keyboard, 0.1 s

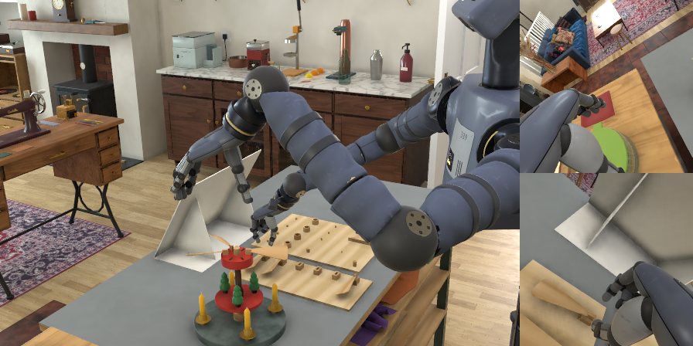R -12 856 1719, 1 100 0, -86 1 52, 16, tips 15 25 124, 15 69 126, 6 43 74, -9 40 66, -21 39 60. L -89 409 1011, 0 100 0, 94 0 -35, 96, tips 15 12 123, 21 -106 124, 4 -106 125, -13 -107 122, -28 -104 102. Base. Camera 930, -1 35 94, 100 3 0

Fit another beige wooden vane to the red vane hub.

R> f2 x1
